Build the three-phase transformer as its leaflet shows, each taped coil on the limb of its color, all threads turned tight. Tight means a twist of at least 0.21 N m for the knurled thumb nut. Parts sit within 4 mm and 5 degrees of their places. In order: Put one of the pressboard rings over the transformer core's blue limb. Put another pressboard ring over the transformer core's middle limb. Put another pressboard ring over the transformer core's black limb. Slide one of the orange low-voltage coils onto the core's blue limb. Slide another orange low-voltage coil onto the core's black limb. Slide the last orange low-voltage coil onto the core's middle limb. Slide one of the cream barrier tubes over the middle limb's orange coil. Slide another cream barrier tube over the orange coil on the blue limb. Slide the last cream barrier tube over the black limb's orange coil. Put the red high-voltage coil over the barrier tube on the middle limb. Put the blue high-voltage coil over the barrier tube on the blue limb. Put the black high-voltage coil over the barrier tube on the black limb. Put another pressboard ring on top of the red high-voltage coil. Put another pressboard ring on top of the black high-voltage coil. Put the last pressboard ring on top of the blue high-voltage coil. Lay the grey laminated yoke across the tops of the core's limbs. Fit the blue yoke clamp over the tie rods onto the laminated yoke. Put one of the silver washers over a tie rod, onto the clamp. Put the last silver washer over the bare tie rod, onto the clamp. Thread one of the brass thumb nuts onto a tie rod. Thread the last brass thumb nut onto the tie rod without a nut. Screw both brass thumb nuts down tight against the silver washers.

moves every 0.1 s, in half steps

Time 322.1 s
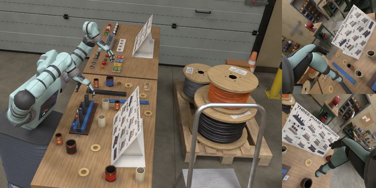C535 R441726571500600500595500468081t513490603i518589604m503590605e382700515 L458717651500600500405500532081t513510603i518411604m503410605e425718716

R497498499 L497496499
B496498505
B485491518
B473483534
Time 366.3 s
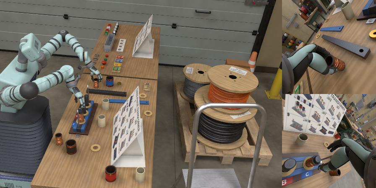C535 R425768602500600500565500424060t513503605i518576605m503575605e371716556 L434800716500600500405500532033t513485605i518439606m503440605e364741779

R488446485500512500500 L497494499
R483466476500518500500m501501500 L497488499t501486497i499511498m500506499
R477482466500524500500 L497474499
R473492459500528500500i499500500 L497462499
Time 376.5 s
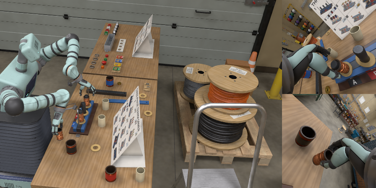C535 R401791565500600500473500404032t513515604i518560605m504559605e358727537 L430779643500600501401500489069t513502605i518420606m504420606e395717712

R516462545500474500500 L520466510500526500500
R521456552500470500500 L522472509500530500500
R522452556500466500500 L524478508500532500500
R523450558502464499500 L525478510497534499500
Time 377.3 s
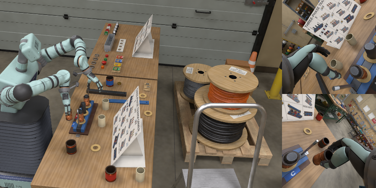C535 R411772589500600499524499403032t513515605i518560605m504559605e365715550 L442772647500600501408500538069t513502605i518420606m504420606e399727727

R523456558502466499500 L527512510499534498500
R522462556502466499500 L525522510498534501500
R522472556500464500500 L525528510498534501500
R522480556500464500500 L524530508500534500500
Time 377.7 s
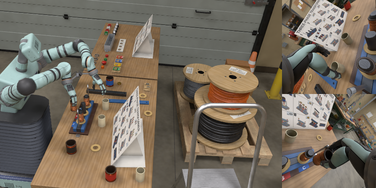C535 R417765602499600499550500413032t513515605i517560606m504559605e368711557 L448777649500600500421500561069t513502605i518420606m504420606e402736732

R525488557502466499500 L526532508500536500500
R524494555502466499500 L526532508499536498500
R522496556501464497500 L525532510499534498500
R521496554501466497500 L522530509500532500500
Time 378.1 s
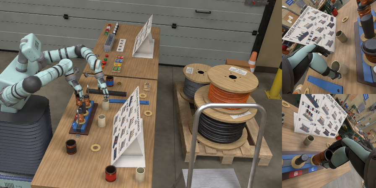C535 R423765615500600499571500430032t513515605i517560606m504559605e373711563 L454785651500600500440500580069t513502605i518420606m504420606e404747733

R519496548502470499500 L520526508500530500500
R516496539502474499500 L517522505500524500500
R510496528502482499500 L512516504500518500500
R505496520500488500500 L507510502499512498500
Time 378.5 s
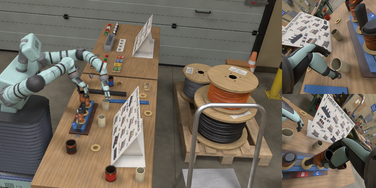C535 R426765622500600500581500442032t513515605i517560606m504559605e376712567 L458790652500600500454500589069t513502605i518420606m504420606e405754732

L501502502499506498500
R498496501
R497496499501500497500
hold
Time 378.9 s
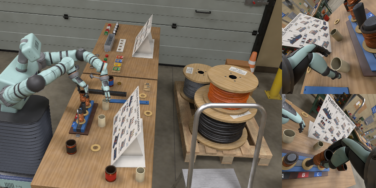C535 R426765623500600500583500444032t513515605i517560606m504559605e377712568 L459791652500600500456500590069t513502605i518420606m504420606e405755732

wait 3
R497496499
L498496501
R497496499
hold
hold
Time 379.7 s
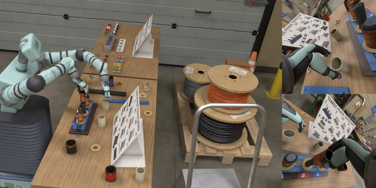C535 R426765623500600500583500444032t513515605i517560606m504559605e377712568 L459791652500600500456500590069t513502605i518420606m504420606e405755732

R497508499
R496518499503500501500
R496520499
R497518499500500500500
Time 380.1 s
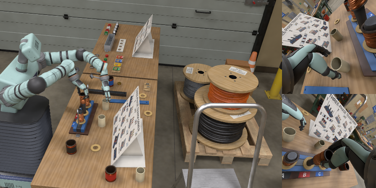C535 R426769623500600501583501444032t513515605i517560606m504559605e378714567 L459791652500600500456500590069t513502605i518420606m504420606e405755732

R498520501
R496526501
R496538501
R498548501
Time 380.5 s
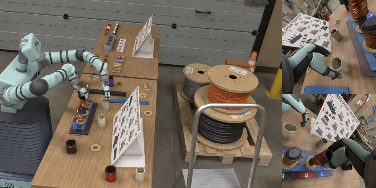C535 R426776623500600500583500444032t513516605i517560606m504559605e380717567 L459791652500600500456500590069t513502605i518420606m504420606e405755732

R498550501e523534498
R496546501e523536498
R496534499
R496522499
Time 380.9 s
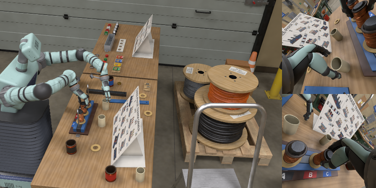C535 R426787623500600501583500444032t513516605i517561606m504559605e384723567 L459791652500600500456500590069t513502605i518420606m504420606e405754732

R496510501
hold
hold
R498498501t500511498i500492498m501497499 L496518499t500497500m500502500
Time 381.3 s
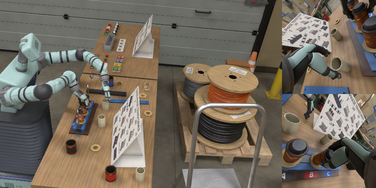C535 R426788623500600501583500444032t513516604i517561606m504560605e385724567 L459791652501600500456500590069t513502605i518420606m504420606e405754732

R498496501t500504500i500497500m500499500 L496540499t500492500i500506500m500508500
Rt500499500i500501500m500501500 L498540501t500488500i500510500m500511500
R498492501t500499500i500501500m500501500 L498532501t500489500i500509500m500512500
R497476499t500498500i500502500m500502500 L497516499500500500500t500489500i500509500m500512500
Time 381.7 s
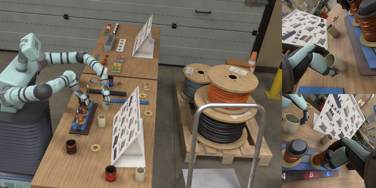C535 R426787623500600501583500444036t513514605i517563606m504561606e385724567 L459800652500600500456500590046t513490605i518430606m504432606e405759732

R497454499t500498500i500502500m500502500 L496502499t500490500i500510500m500505500
R496434499t500495500i500506500m500507500 Lt500501500i500503500m500501500
R496422501t500495500i500507500m500508500 Lt500497499i500499499m500502499
R498420501t500497500 L498494501t500492499i500501499m500503499
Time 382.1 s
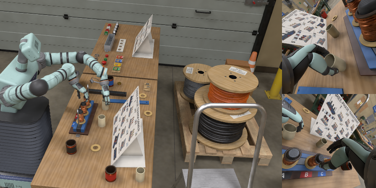C535 R426773623500600501583500444047t513509605i517569606m504568606e380718566 L458800652500600500456500590042t513488605i518433606m504435606e405760732

R498428501i500502500 L498488501t500489499i500503499m500503499
R498442501 L498470505t500491499i500504500
R497458499499500498500 L496450514500498500500t500489498i499507499m500507498
R497476499 L494440536500494500500
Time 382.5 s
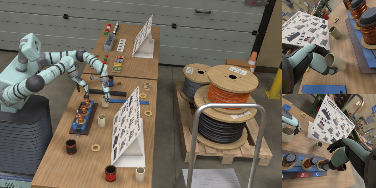C535 R426762623501600501583500444049t513509605i517570606m504570606e376712567 L458793655500600500455500589040t513487604i518433605m503435605e405757733

L489438559500490500500m500507499
L487440577500490500500
L489442587500488500500e472466559
L488442591501488502500
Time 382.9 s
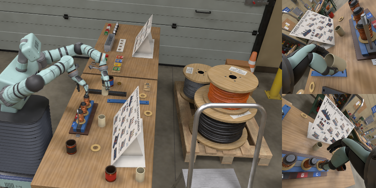C535 R426762623501600501583500444049t513509605i517570606m504570606e376712567 L456780672501600500447501585040t513487604i517434605m503436605e399749746

L486442592501488502500
L486442592500486500500
L488444591501486502500
L488442591501488502500
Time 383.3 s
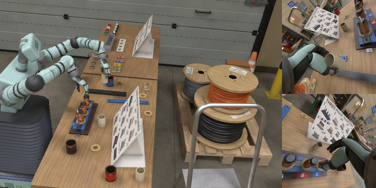C535 R426762623501600501583500444049t513509605i517570606m504570606e376712567 L453768692500600499439501579040t513487604i517434605m503436605e390744759

L485442590501488502500
L486444592503486501500
L487444589502486499500
L489446582500488500500
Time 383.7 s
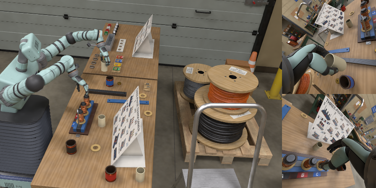C535 R426762623501600501583500444049t513509605i517570606m504570606e376712567 L451756713501600499431501573040t513487604i517434605m503436605e380739768

L489454572501490502500
L492464554503492501500
L494472536502494499500
L496484518
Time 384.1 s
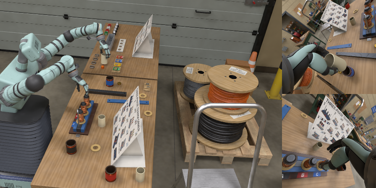C535 R426762623501600500583500444049t513509605i517570606m504570606e376712567 L449750724500600500428500569040t513487604i517434605m503436605e375737771

hold
hold
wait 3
L496496495
R497498497
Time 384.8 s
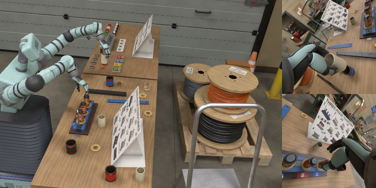C535 R426762623501600500583500444049t513509605i517570606m504570606e376712567 L449750724500600500428500569040t513487604i517434605m503436605e375737771

hold
hold
hold
B500498501
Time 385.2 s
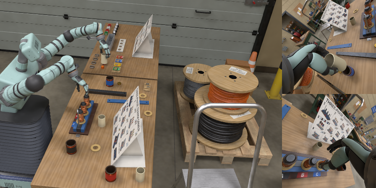C535 R426762623501600500583500444049t513509605i517570606m504570606e376712567 L449750724500600500428500569040t513487604i517434605m503436605e375737771

B500494502
B500488505
B499480508
L497494492 B499473510
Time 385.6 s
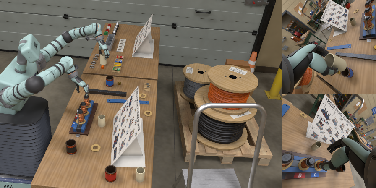C535 R426762620501600500584500445049t513509605i517570606m504570606e376712562 L448750721500600500427500568040t513487604i517434605m503436605e373737766

B500467512
B500461515
B499456517
B499451519
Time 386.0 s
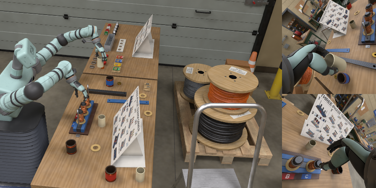C535 R427762607500600500586500450049t513509605i517570606m504570606e380712549 L443750709500600500423500564040t513487604i517434605m503436605e367737753

B499446520
R499496496500500500500 B499442522
B500438524
R499498496 B500435525
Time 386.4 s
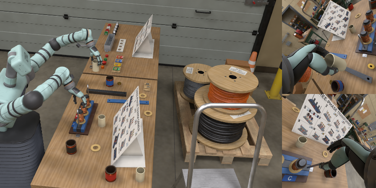C535 R428761589500600500590500456049t513509605i517570606m504570606e385712530 L437750692500600500419500558040t513487604i517434605m503436605e358737732

Lt499489499i500506500 B499432525
B499431526
B500430527
B500429527
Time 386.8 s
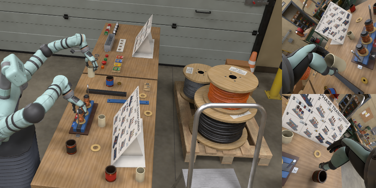C535 R432761569501600500593500464049t513509605i517570606m504570606e394712506 L432749672500600500414500551040t512487605i518434605m503436606e350737705

B499430526
B499431526
B500432526
B500434525
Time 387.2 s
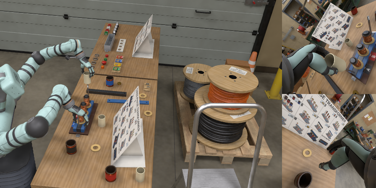C535 R437762549500600500596500471049t513509605i517570606m504570606e404712484 L429750652500600500410500544040t512487605i518434606m503436606e344737679

B500438524
B499441522
B499445521
B500450519
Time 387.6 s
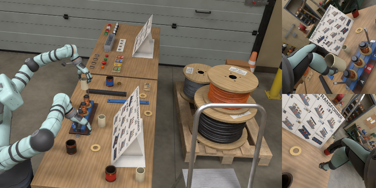C535 R442762533500600501598500478049t513509605i517570606m504570606e414712465 L427749635500600500408500538040t512487605i518434606m503436606e341737655

B500455517
Lt501488498 B499461515
B499467513
B500472510
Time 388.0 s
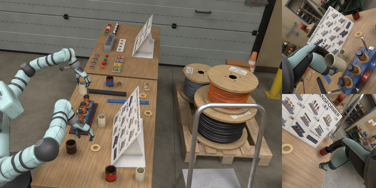C535 R447762523500600501598500482049t513509605i517570606m504570606e422712453 L427750624500600500406500534040t512487604i518434606m503436606e340737639

B500479508
B499486506
B499493503
hold
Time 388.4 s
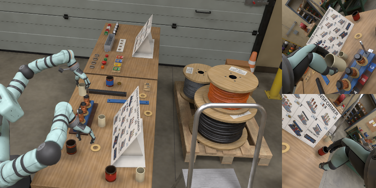C535 R448762519500600501599500484049t513509605i517570606m504570606e425712448 L427749621500600500405500533040t512487604i518434606m503436606e339737633

hold
hold
hold
hold
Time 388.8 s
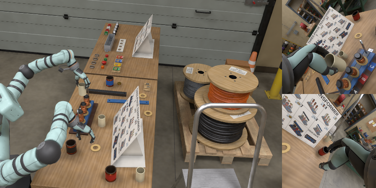C535 R448762520500600500599500484049t513509605i517570606m504570606e425712449 L427750622500600500405500533040t512487604i518434606m503436606e339737633

hold
hold
hold
L497516499
L498538501
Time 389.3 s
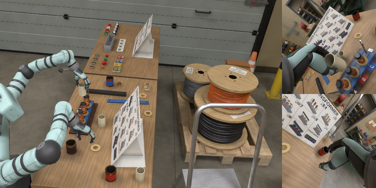C535 R448762520500600500599500484049t513509605i517570606m504570606e425712449 L427751622500600500405500533040t512487604i518434606m503436606e339738634

L498550505
L496554508
L497546503
L498532501
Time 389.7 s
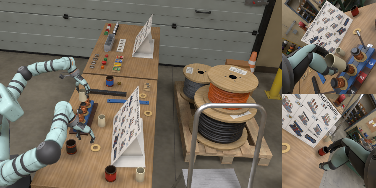C535 R448762520500600500599500484049t513509605i517570606m504570606e425712449 L426763623500600500405500533040t512487604i518434606m503436606e335741635

L499514498
L499502496
hold
hold
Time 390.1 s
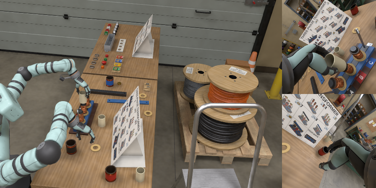C535 R448762520500600500599500484049t513509605i517570606m504570606e425712449 L427766623500600500405500533040t512487604i518434606m503436606e335742636

L497504499
L497514499
L499514498
L499512498
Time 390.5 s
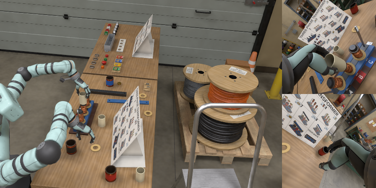C535 R448762520500600500599500484049t513509605i517570606m504570606e425712449 L426769624500600500405500533040t512487604i518434606m503436606e334743636

L499514496
L499520496
L499534496t502488498m501507498
L499546496
